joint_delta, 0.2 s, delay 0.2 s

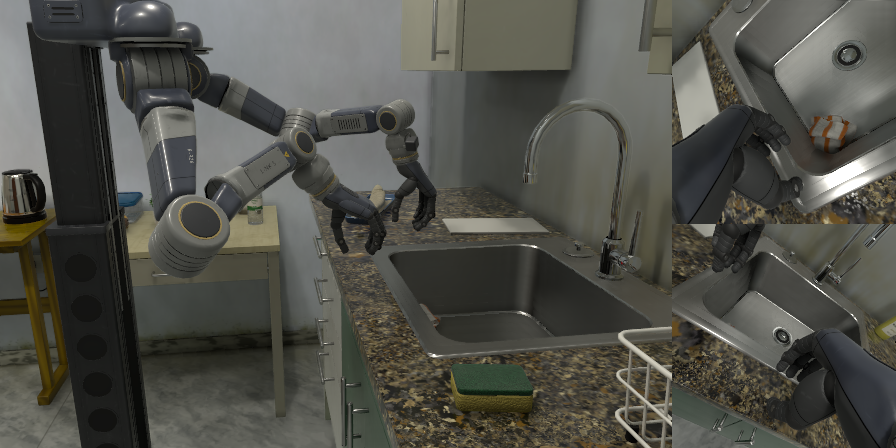R joints 68 45 -103 122 16 -76 56, 431 -144 992, 5 9 -99, 100 -1 5, 33, tips 15 23 124, 21 71 125, 4 71 125, -13 72 121, -28 73 109. L joints 6 64 -63 59 44 -86 45, 575 17 992, -38 0 -93, -93 0 38, 41, tips 15 -19 124, 21 -75 125, 4 -75 125, -13 -76 121, -28 -78 109. Torso joints 697. Base. Camera 260 -1176 1334, 12 95 -27, 99 -13 -1

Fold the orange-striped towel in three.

R505499493509494496503501t500500500i500500500m500500500r500500500l500500500 L506497498516498494506501t500500500i500500500m500500500r500500500l500500500 B565490499
